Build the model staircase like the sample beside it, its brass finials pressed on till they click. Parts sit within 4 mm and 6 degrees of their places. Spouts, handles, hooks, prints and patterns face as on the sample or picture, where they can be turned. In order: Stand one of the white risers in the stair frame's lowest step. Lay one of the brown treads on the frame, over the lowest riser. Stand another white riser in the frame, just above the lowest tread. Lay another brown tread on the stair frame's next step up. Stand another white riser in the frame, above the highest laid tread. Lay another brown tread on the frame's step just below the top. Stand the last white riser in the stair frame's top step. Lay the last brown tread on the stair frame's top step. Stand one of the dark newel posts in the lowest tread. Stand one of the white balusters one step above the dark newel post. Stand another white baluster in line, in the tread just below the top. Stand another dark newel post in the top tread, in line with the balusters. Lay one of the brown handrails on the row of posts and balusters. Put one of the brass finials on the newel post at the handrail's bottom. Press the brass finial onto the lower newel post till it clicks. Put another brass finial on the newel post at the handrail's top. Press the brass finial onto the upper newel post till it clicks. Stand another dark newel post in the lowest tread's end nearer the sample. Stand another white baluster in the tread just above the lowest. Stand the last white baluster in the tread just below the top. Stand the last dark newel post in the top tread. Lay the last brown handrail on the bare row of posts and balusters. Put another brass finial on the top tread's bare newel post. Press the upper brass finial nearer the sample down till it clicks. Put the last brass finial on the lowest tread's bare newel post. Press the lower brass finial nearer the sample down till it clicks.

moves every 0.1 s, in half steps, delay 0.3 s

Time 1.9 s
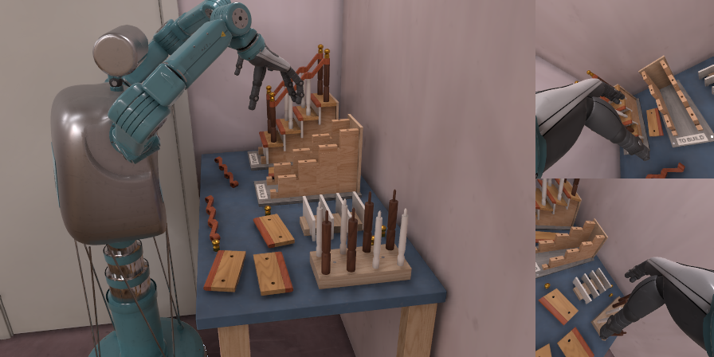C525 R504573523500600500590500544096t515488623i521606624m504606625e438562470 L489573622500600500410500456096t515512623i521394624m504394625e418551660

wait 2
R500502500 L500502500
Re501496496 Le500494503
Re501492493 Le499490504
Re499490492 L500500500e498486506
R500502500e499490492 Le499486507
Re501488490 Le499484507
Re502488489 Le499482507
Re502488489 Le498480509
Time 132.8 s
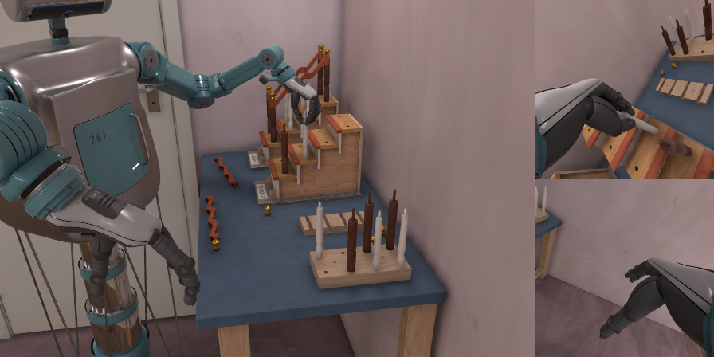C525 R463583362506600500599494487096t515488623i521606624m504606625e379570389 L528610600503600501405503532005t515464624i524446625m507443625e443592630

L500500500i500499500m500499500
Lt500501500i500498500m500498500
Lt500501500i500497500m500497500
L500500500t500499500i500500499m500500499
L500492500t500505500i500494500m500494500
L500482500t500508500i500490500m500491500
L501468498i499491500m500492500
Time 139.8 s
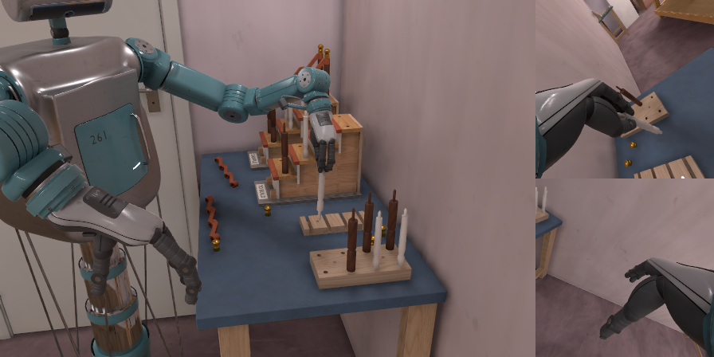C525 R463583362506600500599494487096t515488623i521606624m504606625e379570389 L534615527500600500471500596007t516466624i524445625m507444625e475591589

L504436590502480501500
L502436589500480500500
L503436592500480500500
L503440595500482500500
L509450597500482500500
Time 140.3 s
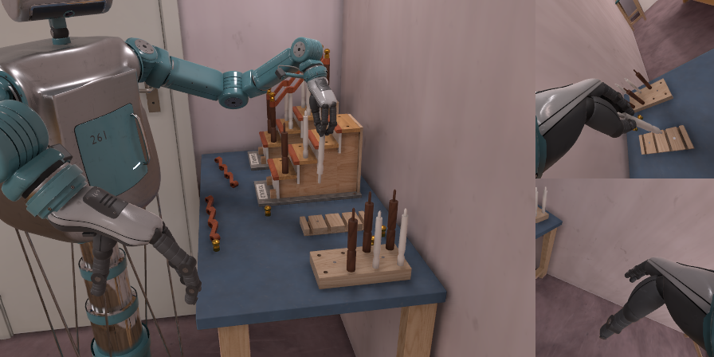C525 R463583362506600500599494487096t515488623i521606624m504606625e379570389 L536599552500600501453499588007t516466624i524445625m507444625e473584605

L516462601500482500500
L523476605500486500500
L526488604500490500500
L526498596500494500500t500490497m499507496
L523504581500496500500t500488496i499506498
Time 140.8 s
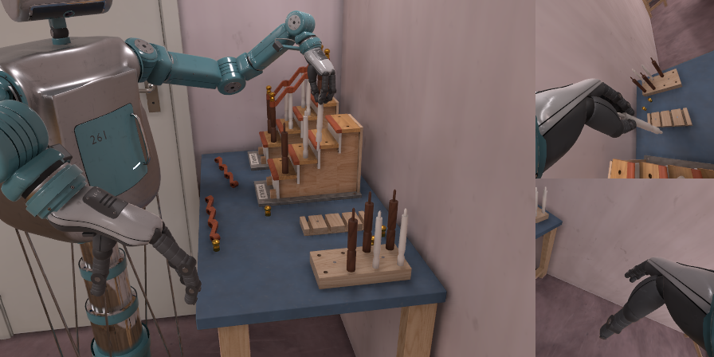C525 R463583362506600500599494487096t515488623i521606624m504606625e379570389 L538585577500600501438500579007t516466624i524445625m507444625e469576616

L518510558t500487496m499508496
L514514539t500486495i499506498
L507516519
L503516505t500491497i499503499m500506497
L500510500
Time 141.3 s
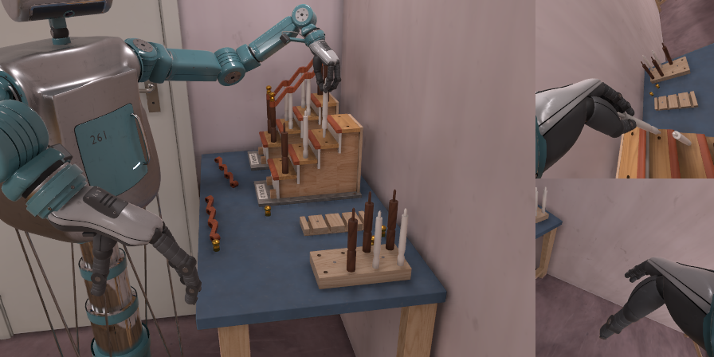C525 R463583362506600500599494487096t515488623i521606624m504606625e379570389 L544585600500600500434500575006t515466624i524446625m506444625e468570619

hold
hold
hold
hold
L504504495
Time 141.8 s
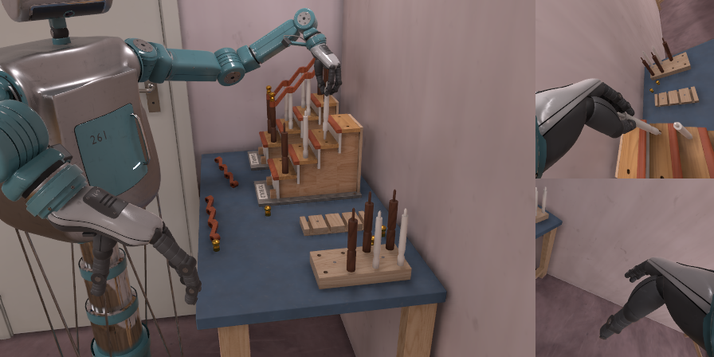C525 R463583362506600500599494487096t515488623i521606624m504606625e379570389 L545588603500600500434500575006t515466624i524446625m506444625e468570620

L507508492
L507512492
L505514497
L501516498
L500516500
hold
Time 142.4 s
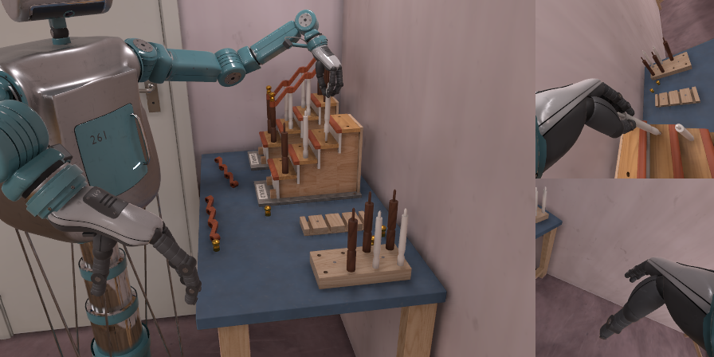C525 R463583362506600500599494487096t515488623i521606624m504606625e379569389 L546589602500600500434500575006t515466624i524446625m506444625e469571619

hold
hold
L496508502500500497500t501488496i499505498m499507496
L493514502498500496500t501487496
L495518503t501486496i499506498m499508496
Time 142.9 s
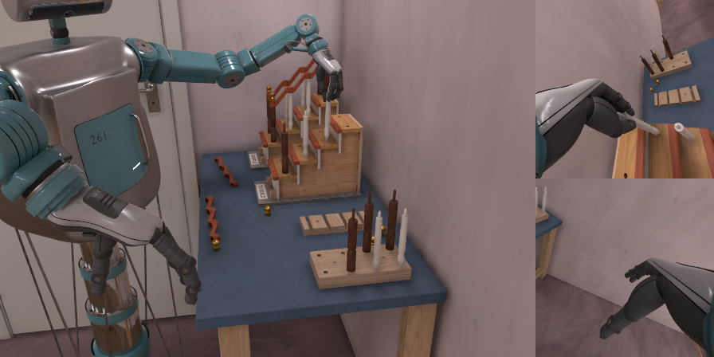C525 R463583362506600500599494487096t515488623i521606624m504606625e379570389 L546592601500600500434500575006t515466624i524446625m506444625e468572619

L497520503500500497500t501487496i499505498
L497524500
L500526500500500500500
L502522501500500503500
L502518501
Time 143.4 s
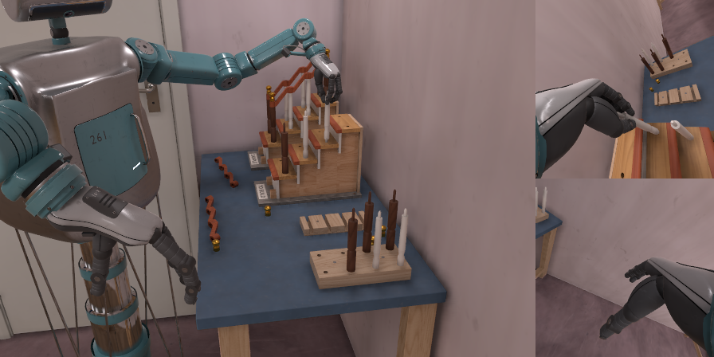C525 R463583362506600500599494487096t515488623i521606624m504606625e379569389 L545595602503600500434502575005t515466624i524446625m505444624e465574621

L500518500t501486495i498506498m500508496
L502518501t501484495i498507498m500509496
Lt501482494i498508497m500510495
hold
hold
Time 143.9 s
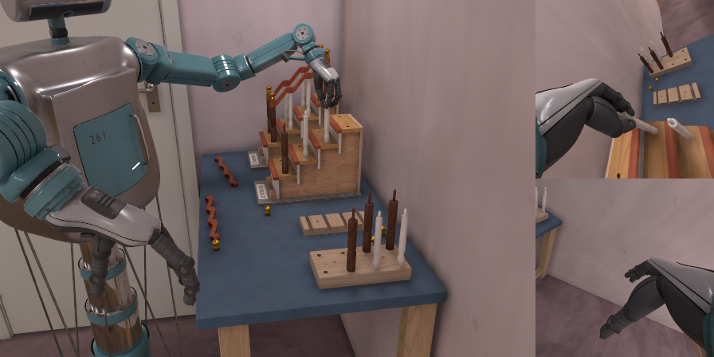C525 R462583361506600500599494487096t515488623i521606624m504606625e379569389 L545598602503600499434502575005t515465624i524447624m505444624e465576621

L502510501t501491498i499504499m500505498
L500502500500500500500t500500499i500499500m500501500
L500502500t500501500i500499500m500499500
L500502500t500501500i500498500m500498500
Lt500501500i500498500m500497500
L500500500t500499500i499500500m500499500
L502492501t500506500i500492500m500494500
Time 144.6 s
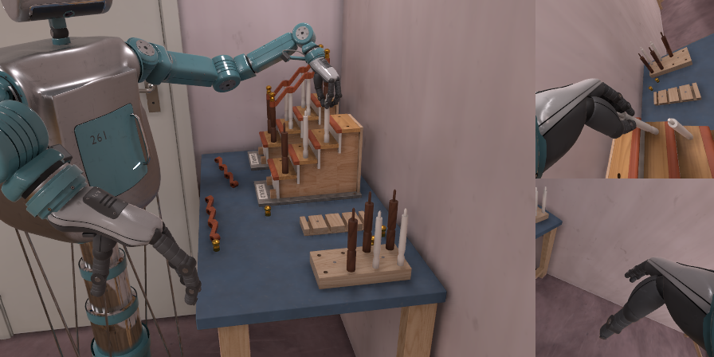C525 R463583362506600500599494487096t515488623i521606624m504606625e379570389 L545598602503600499434502575008t515467624i524446625m505443625e464576622

L502480501t500507500i501489500m500492500
L501462498i500489500
L498446496t500502501i500495501m501497501
L499440483t500504501i500495501m501495501
L498444466t500502500i500496500
L497464436500498500500t500502500
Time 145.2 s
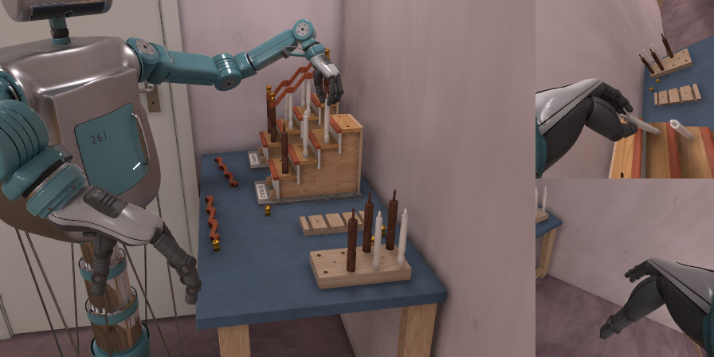C525 R463583362506600500599494487096t515488623i521606624m504606625e379569389 L545594602503600500434502575024t515473624i524435625m505435624e466574621

L495488414499494502500
L497510400497490500500
L501522395497486500500
L503528392499482502500
L506530392499482502500
